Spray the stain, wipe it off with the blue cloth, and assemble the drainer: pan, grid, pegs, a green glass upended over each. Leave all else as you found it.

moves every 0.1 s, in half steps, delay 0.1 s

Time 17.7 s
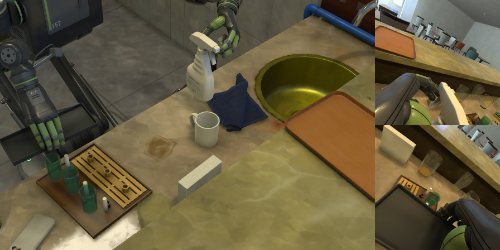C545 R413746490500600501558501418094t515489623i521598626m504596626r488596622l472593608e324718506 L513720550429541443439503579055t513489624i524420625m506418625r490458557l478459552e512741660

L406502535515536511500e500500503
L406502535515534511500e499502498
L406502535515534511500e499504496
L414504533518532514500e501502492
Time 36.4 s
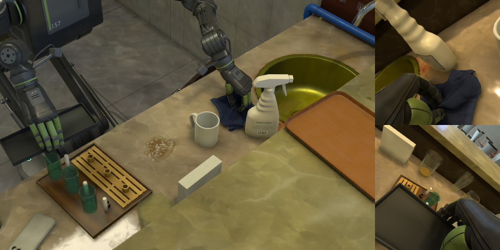C545 R413746490500600501558501418094t516489623i520598626m504596626r487597622l472593608e324718506 L544783556500600499416501554004t515457624i523436623m507441626r490459557l478459551e512740647

L478448511r499499499
L461430516r499499499
Rt498513503i501495501 L442424516500502500500
L427434516500508500500r500499499
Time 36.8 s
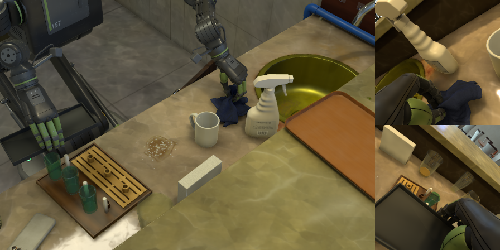C545 R413746490500600501558500419094t516489623i520598626m504596626r487597622l472593608e324718506 L535770559501600499416501554004t515457624i523436623m508441626r490458556l478458551e514736649

L416450513499514498500
L403468511499520496500e504488510
L396478509498524494500
L394486503496526495500
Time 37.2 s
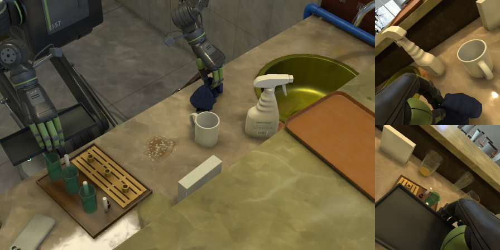C545 R413746490500600501558501418094t515488623i521598626m504596626r487597622l472593608e324718506 L515762561504600497424505565003t516457624i523436624m508441626r490457556l478458551e514733652

L396496493495528497500
L404504475495528497500
L412512457493528495500
L419522444493528495500
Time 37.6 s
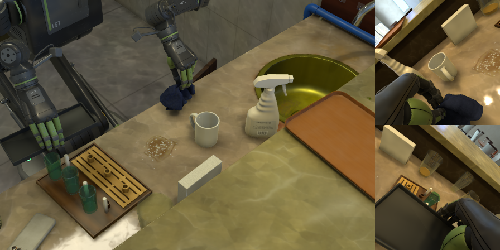C545 R413746490500600501558501418094t515488623i521598626m504596626r487597622l472593608e324718506 L494763555507599491440511579003t517456624i523436624m508441626r490457556l478458551e513737645

L428528436493528495500e484520442
L442534434493524498500e481520445
L456540435493516498500e477522446
L473546442496508498500e476528455
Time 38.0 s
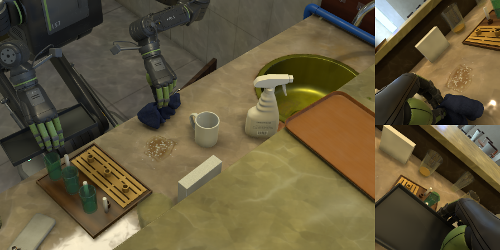C545 R413746489500600501558501418094t515488623i521598626m504596626r487597622l472593608e324718506 L481771540508599486455516588003t517456624i523436624m508441626r490457556l478458551e509742632

L489548451e478526466
L498546464
L501536477
L501524489
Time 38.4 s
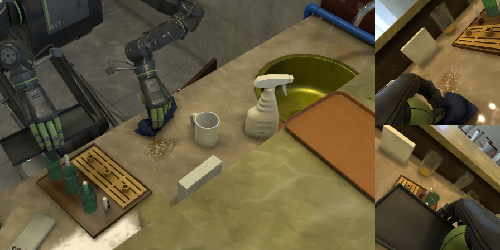C545 R413746490500600501558500418094t515488623i521598626m504596626r487597622l472593608e324718506 L479781531508599485456517588003t517456624i523436624m508441626r490457556l478458551e505747626

L502514496
L500510500
hold
Lt504462477
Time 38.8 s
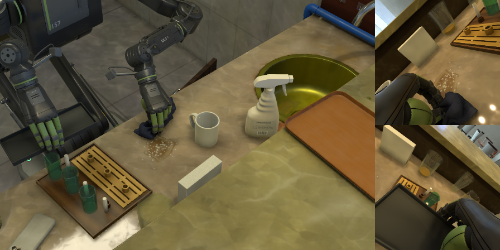C545 R413746490500600501558500419094t515488623i521598626m504596626r487597622l472593608e324718506 L479782530508598485456518588003t517456624i523436624m508441626r490457556l478458551e504748626

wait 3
L508506493
L517506480
L532508464
L544508453
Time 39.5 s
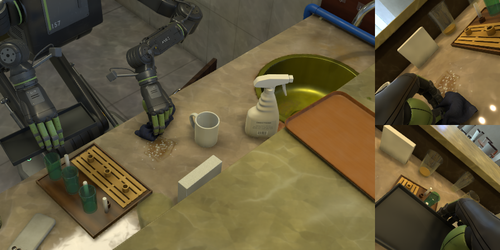C545 R413746490500600501558500418094t515488623i521598626m504596626r487597622l472593608e324718506 L481782527508598485456517588003t517456624i523436624m508441626r490457556l478458551e503747623

L550506445
L551506440e487482461
Ri499496501r501498500 L538508434
L524506436
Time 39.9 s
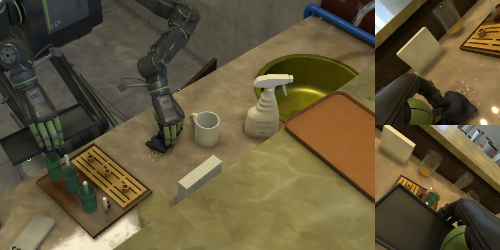C545 R413746490500600501558500418094t515488623i521598626m504596626r487597622l472593608e324718506 L491782514508599485456517588003t517456624i523435624m508441626r490457556l478458551e500743615

L501506456
L481506482
L464506516
L450508546
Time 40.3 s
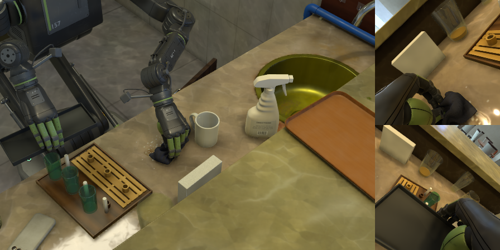C545 R413746489500600501558501419094t515488623i520598626m504596626r488596622l472593608e324718506 L490782506508599485456517588003t517455624i523435624m508440626r490457556l478458551e497743610

L446506563
L445506567e514514531
L444506557e507510520
L445508540
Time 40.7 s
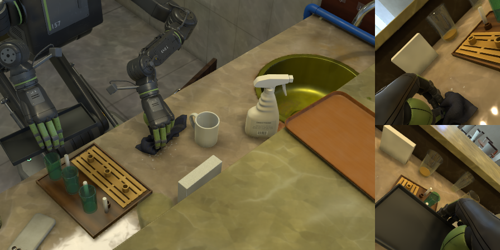C545 R413746490500600501558500419094t515488623i520598626m504596626r488596622l472593608e324718506 L478782518508598484456518588003t517455624i523435624m508440626r490457556l478458551e499747616

L455506510
L473506481
L501506459
Rt500514504 L528506447
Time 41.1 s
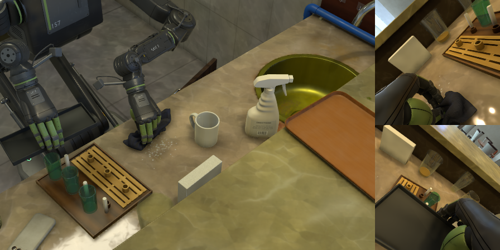C545 R413746490500600501558500419094t515488623i520598626m504596626r488596622l472593608e324718506 L471782517508598484456518588003t517455624i523435624m508440626r490457556l478458551e496747612

L546506441
L555506441e485480468
L555504444
L550498451
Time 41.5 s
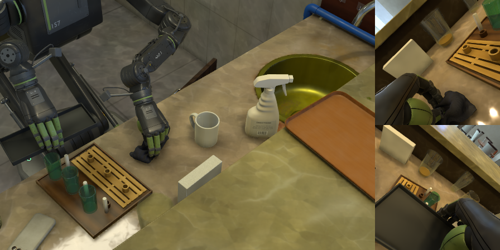C545 R413746490500600501558500418094t516488623i520598626m504596626r488596622l472593608e324718506 L480782504508599485456517588003t517456624i523435624m508440626r490457556l478458551e492743605

L535480470
L517460493
L498438525
L482428553
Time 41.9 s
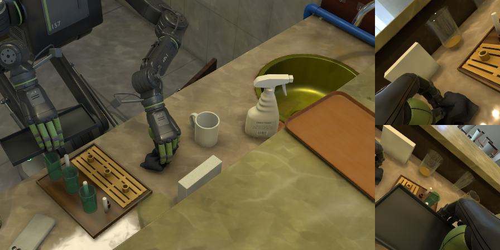C545 R413746489500600501558501419094t516488623i520598626m504596626r488596622l472593608e324718506 L486777499508599486456516588003t517456624i523435624m508440626r490457556l478458551e493739604

Rt498514503i501495501 L477434574e541478541
L479444588
L481458599
L483466605
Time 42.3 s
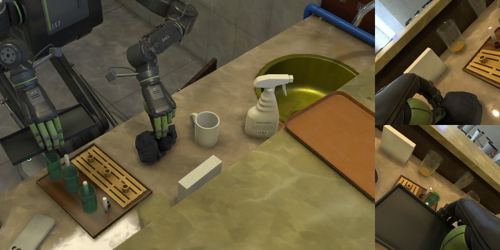C545 R413746490500600501558500419094t515488623i521598626m504596626r488596622l472593608e324718506 L481764515508598484456518588003t517456624i523435624m508440626r490457556l478458551e502736614

L485470604
L488474596
L491480575e521488542
L493486549
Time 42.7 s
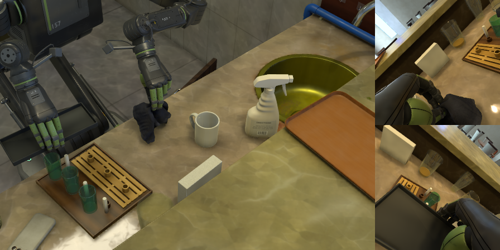C545 R413746490500600501558501419094t515488623i521598626m504596626r488596622l472593608e324718506 L478758536508598484456518588003t517456624i523435624m508440626r490457556l478458551e509735627

L496492525
hold
hold
hold
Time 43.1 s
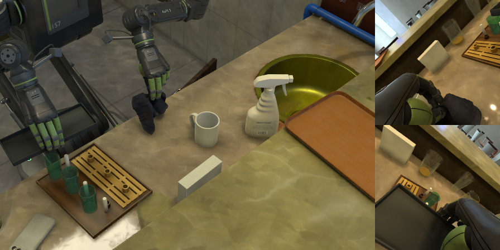C545 R413746489500600501558501418094t515488623i521598626m504596626r488596622l472593608e324718506 L478757541508599485456517588003t517456624i523435624m508440626r490457556l478458551e509735628

hold
hold
hold
hold
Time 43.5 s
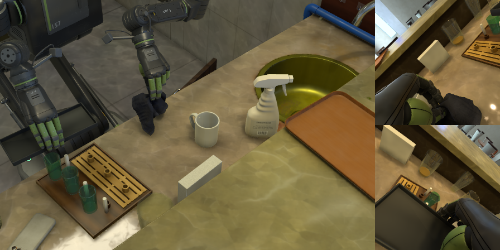C545 R413746490500600501558501418094t515488623i521598626m504596626r488596622l472593608e324718506 L478757541508599485456517588003t517456624i523435624m508440626r490457556l478458551e509735628

hold
hold
hold
L501498504
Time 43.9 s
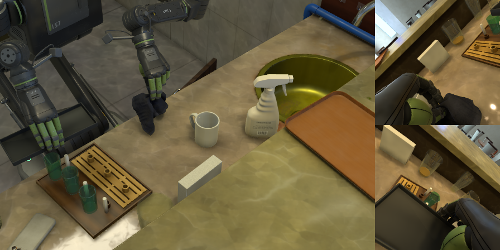C545 R413746490500600501558501418094t515488623i521598626m504596626r488596622l472593608e324718506 L478757541508599485456517588003t517456624i523435624m508440626r490457556l478458551e509735628

L512498514501498502500
L525498526501496502500
R502496506 L544498544503490503500
R508498509 L560498559504486502500
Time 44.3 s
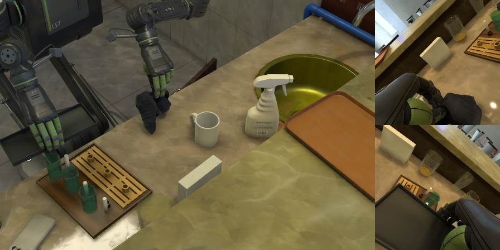C545 R413746490500600501558501418094t515488623i521598626m504596626r488596622l472593608e325718506 L483757546507599487453515587003t517456624i523435624m508440626r490457556l478458551e511735634

R523502520 L571498568505484503500
R539506532 L575500567505484503500
R552508544 L581502556505482503500e511486573
R563510551 L588504543507480505500
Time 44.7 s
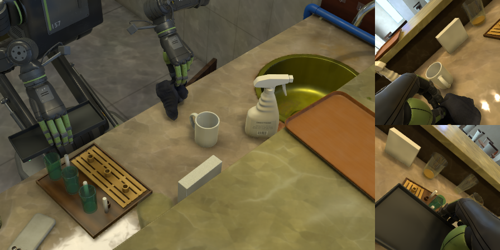C545 R421748496500600501558501418094t515488623i521598626m504596626r488596622l472593608e333719503 L500758559507599491442511580003t517456624i523435624m508440626r490457556l478458551e514733651

R567512555 L593508524508480506500
R567514555 L597514508508480506500
R567512555 L597520498507480508500
R567512555 L594526495505480506500
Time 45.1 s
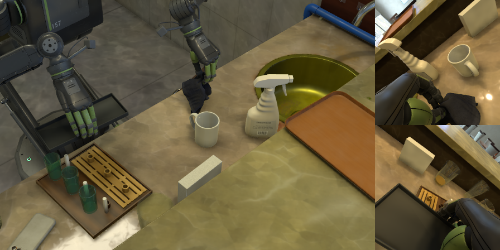C545 R436751508500600501558501418094t515488623i521598626m504596626r488596622l472593608e353722499 L521761562502600498430503571003t517456624i523436624m508440626r490457556l478458551e515732655

R567514555 L583540491505486503500
R567516553499498498500 L568554486503492500500
R568522550500496497500 L548560485500496500500
R565530547500494500500 L531558486
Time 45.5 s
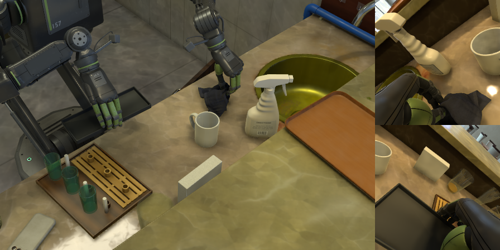C545 R452756519500600500559500419094t515489623i521598626m504596626r488596622l472593608e372724500 L537772560499600500425499566003t516456624i523436624m508440626r490457556l478458551e514736652

R562536544500492500500 L518542490
R562538544499490498500 L509526495m497524487e499504496
R563540541499490498500 L503510497t502476487i499506498m498514492r500501502l500501501
R563540541499490498500t500514504r499498500 L500502500t500506499i500494501m499495498r500502506l501501503
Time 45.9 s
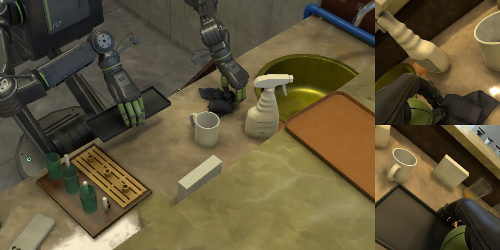C545 R466765528500600500564500423094t515489623i521598626m504596626r488596622l472593608e387728504 L540779558500600500425500566003t516456624i523435624m507440626r490458556l478458551e513738651

R560540541499490498500 Lt499527501i501486502m500482499r500503507l501503506
R554542538500492500500 Lt498532500i501485501m499480499r500501507l501502507
R545544530 Lt498528500m499483500
R535544525500498497500 Lt500511500i500497500m500494500r500499503
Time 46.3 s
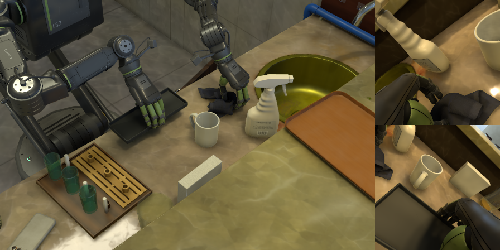C545 R479775536499600500568500427094t516488623i521598626m504596626r487596622l472593608e398732510 L540780558500600500425500566049t515484624i524421625m506421625r490460564l479461558e513738651

R524538519500498497500 L497494500t500502500r500500502l500500501
R516532512 L497488500m500501500l500500501
R508524506 L497476500m500501500
R500518503 L497464500t500499500
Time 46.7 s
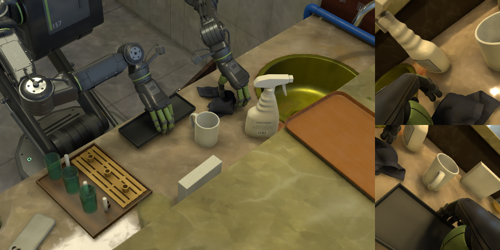C545 R483783539500600500569500428094t516488623i521598626m504596626r487596622l472593608e402736513 L540777558500600500425500566051t515486624i524421625m506420625r490460566l479461559e513737651

R498510501 L498454501498498501500
R497506500t499511503i500497501m500494500r500498500 L498450504497498503500t500506500i500494500m500494500
R497502500t500503501i500499500m500498500r500499500 L499454511492496509500t500507500i500493500m500493500
R497502500t500499500i500501500m500501500r500501500l500501500 L500462521488494516500
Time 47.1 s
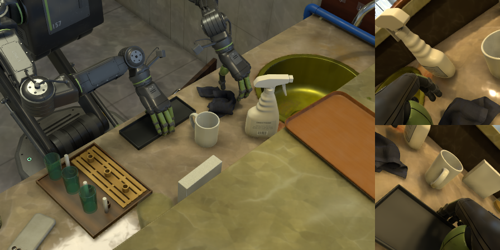C545 R483785539501600499569499428095t516487623i521599626m504596626r487596622l472593608e402737514 L540768559496600497423499564059t515490624i524416626m506416625r490460566l479461560e514734652

Rt500496498i500502499m500504500r500504500l500503499 L501470528483494523500
Rt500496497i500505498m500506500r500506500l500505498 L499478533481492527500
Rt500491494i500514493m500518496r500516496l499517490 L501482534480490528500
Rt499493495i500517491m500520494 L501480534478490527500
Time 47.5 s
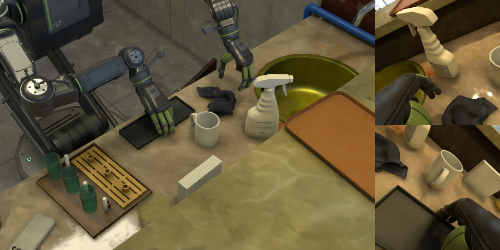C545 R483785539501600499569499428096t516482620i521602625m504602625r487604621l472600605e401737514 L540763565478596482420493560064t515493624i524414625m506414625r490460566l479461560e514734662

R497496500t499499499i500512493m500519493 L501480534478490527500
R497486500t501502501i500504498m500504498l500507495 L499480535478490527500
R497472500t500503502m500497501r501501499l500504497 L499480535478490527500
R496462498l500504497 L501482534480490528500
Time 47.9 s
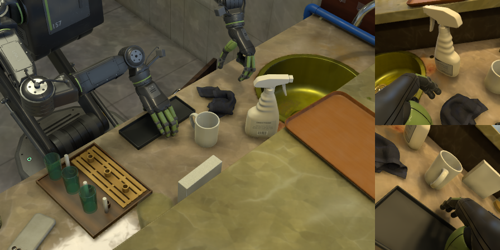C545 R483782539500600500569499428096t516480619i521614619m504616620r487613618l472609599e402736513 L539758572461585465418486556064t515493624i524414625m506414625r490460566l479461560e512735673

R489450491t501500500i500499501 L501482534480492528500
R483444483t499500500 L499482535478492527500e485492550
R475440474l499501499 L498482531480490526500
R468438467t499500500 L498484528481490524500
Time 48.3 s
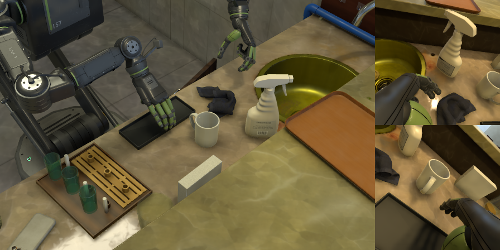C545 R480771536501600500569499428096t515481619i521613620m504614621r488614617l472610598e399730510 L539754579448569449418477553064t515493624i524414625m506414625r490460566l479461560e509733683

R466440464l499501499e467474478 L499488523486494518500
R468444467e471478483 L499492514491496511500
R475460474e479486489 L498494507495498507500
R483472483498500501500l500503498e489488494
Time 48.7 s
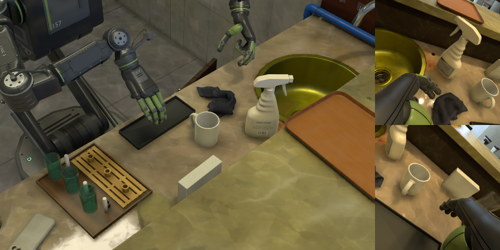C545 R474760529501600500569499428096t515481619i521613620m504614621r488614617l472608600e392725506 L539752582444559442419473552064t515493624i524414625m506414625r490460566l479461560e507733688

R491486492e493490495
Re500498500
hold
hold
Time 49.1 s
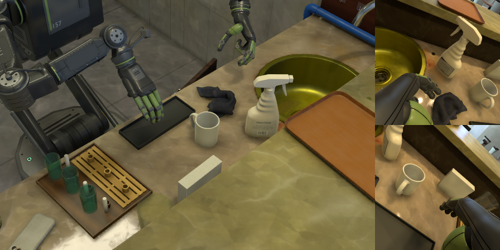C545 R473758528500600499569499428096t515481619i521613620m504614621r488614617l472611598e391724505 L539753583443559442419473552064t515493624i524414625m506414625r490460566l479461560e507733688

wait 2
R496498498 L496498498
L495498497
L495498497
hold
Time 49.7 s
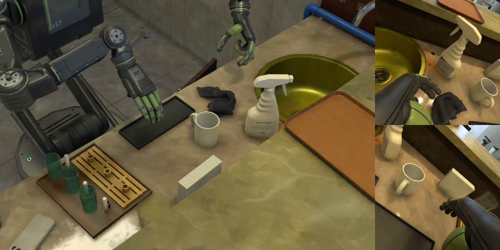C545 R472758528500600499569499428096t515481619i521613620m504614621r488614617l472611598e391724505 L539753582443559442419473552064t515493624i524414625m506414625r490460566l479461560e507733688

hold
R497498500
Rm500499500r500499501
Rt500502502i501497502m501498501r499481503l500496503
Rt500505503i502495503m502495502r500446493l502468509
Rt500507504i503494504m502494504r502431463l506435493
Rm502495503r503448451l507435463
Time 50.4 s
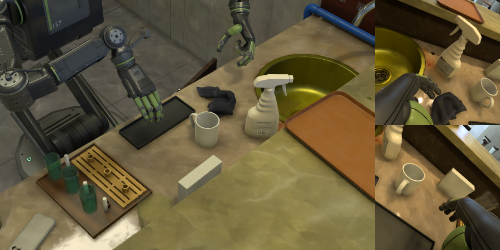C545 R472758528500600499569499428096t515484621i522610622m505611623r487575617l473591607e391724505 L539753582443559442419473552064t515493624i524414625m506414625r490460566l479461560e507733688

Rt500503501m501497502r502479461l504462455
hold
Rl500500492
Rr500501495l501501496
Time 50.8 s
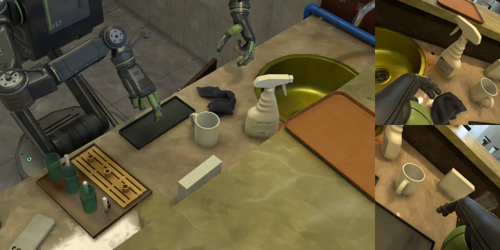C545 R472758528500600499569499428096t515488623i524604625m506607625r490539571l478538563e391724505 L539753582443559442419473552064t515493624i524414625m506414625r490460566l479461560e507733688

R496496495
R491492487500504500500r500500498l501500498
R483488475502512499500t500515502i500490501m500490500r500500499l500500499
R473486457502520499500t500518502i500488501m500488500
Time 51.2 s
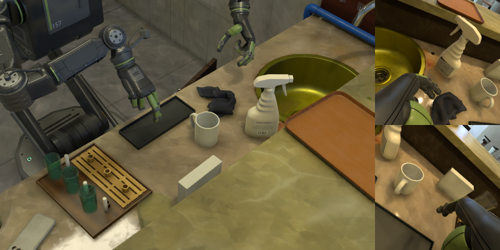C545 R471758526500600499567500426096t515488623i524604625m506606625r490540567l479539560e389724504 L539753582443559442419473552064t515493624i524414625m506414625r490460566l479461560e507733688

R464488441500526500500i500489500m500488500
R459494429500532500500t500511500i500491499m500488500
R457498426500536500500t500511500i500490500m500488500
R455498425500538500500t500513500i500488500m500488500
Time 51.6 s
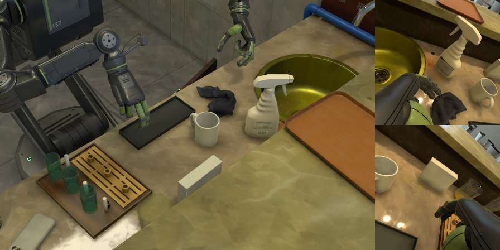C545 R464756513500600500550500413067t515508625i524589625m506590625r490540567l479539560e381723502 L539753582443559442419473552064t515493624i524414625m506414625r490460566l479461560e507733688

R455498425500536500500t500511500i500488500m500488500
R457498426500536500500t500499500i500497500m500495500
R458504428500534500500t501512498i499494500m500493499r500501498l500500499
R459516432499530498500t500500499i500498500m500498500r500500499l501500500
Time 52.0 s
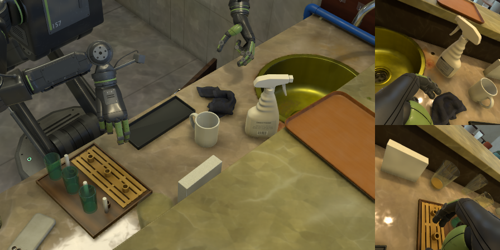C545 R455756496500600500524500403047t515517625i524578626m506578625r490540567l479539560e374722500 L539753582443559442419473552064t515493624i524414625m506414625r490460566l479461560e507733688

R464532444500522500500t501516497i499491499m500492498r500500498l500500499
R474546459500512500500t499498501i501498500m500498501r500500501l500500501
R483552475t500507499i500495499m500496499r500500499l500500499
R491542489t499493501i501502500m500501501r500500501l500500501
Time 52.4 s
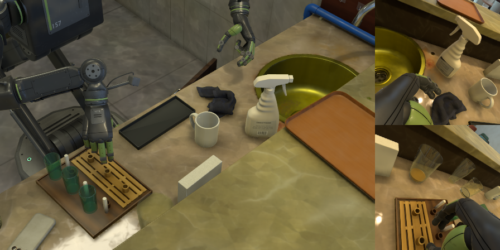C545 R448764485500600501510501401032t515526624i523572625m506572625r490540566l479539559e369726499 L539753582443559442419473552064t515493624i524414625m506414625r490460566l479461560e507733688

R496526498
R498510501
hold
R498498501500502500500
